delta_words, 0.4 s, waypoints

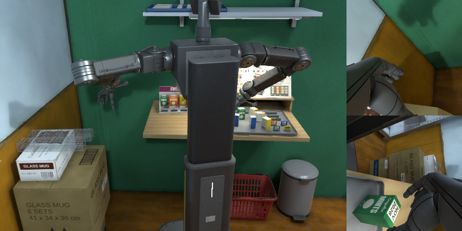R 296 710 1623, -32 86 39, -77 0 -64, 38, tips 12 4 104, 13 74 105, 5 37 62, -8 34 56, -18 33 50. L -352 620 1573, 0 100 0, 60 0 -80, 81, tips 13 10 103, 18 -89 104, 3 -90 105, -11 -90 102, -24 -88 86. Base. Camera 802, 0 40 92, 100 0 0

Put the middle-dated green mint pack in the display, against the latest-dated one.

R right 1 down 20 away 1 open 1t500500500i500500500m500500500r500500500l500500500 L left 1 down 1 tipaway 0 B500500500
